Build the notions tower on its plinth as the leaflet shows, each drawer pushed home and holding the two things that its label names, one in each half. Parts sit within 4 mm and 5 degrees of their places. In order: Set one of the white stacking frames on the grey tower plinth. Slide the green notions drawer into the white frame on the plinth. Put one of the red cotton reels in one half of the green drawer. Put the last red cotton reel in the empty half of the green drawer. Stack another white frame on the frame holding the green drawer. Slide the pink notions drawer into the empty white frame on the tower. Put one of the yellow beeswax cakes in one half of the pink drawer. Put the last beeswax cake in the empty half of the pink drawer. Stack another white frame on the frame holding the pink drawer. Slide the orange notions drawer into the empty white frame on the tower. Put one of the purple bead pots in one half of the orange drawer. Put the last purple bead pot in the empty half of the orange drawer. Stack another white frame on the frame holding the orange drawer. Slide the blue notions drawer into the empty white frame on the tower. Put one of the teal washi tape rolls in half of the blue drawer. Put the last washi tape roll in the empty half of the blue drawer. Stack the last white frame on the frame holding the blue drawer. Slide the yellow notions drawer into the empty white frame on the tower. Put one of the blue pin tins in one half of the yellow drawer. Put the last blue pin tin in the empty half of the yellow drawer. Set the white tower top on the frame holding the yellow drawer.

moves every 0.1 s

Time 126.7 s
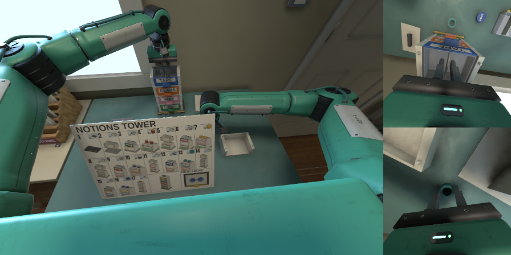C555 R513647338500600500430500429034e605580324 L470598387501600500401501489016e404548319 E494554

R502469512501511500500 L500471496
R504455523500519500500 L499464490500501500540e499480497
R505448537500529500500 L496470476
R504448546500536500500 L492486461500501500500
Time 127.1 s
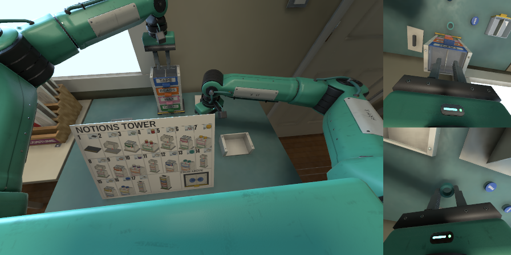C555 R515630348500600500412500452034e605573326 L469586382501600500401501490041e401541317 E494554

R501448549500539500500 L485510450500502500500
R497447549500541500500 L478529446500503500500
R490446546501543500500 L469543450500503500500e453522477
R482445541501544500500 L462548458500503500500e455524474
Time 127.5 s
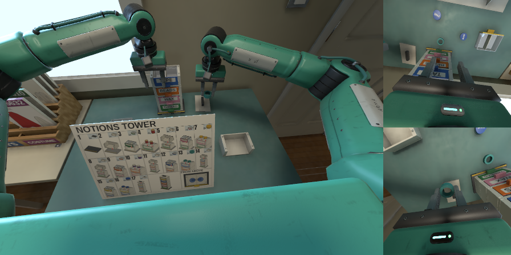C555 R513607370500600500401500513034e597562331 L460596360501600501400501494056e381546308 E494554

R472445534500545500500 L457548466499503500500e457525471
R464448527500546500500 L455544474499502500500e463523471
R455459520501546500500 L463533482e473516476
R449472514501545500500 L473523488500501500500
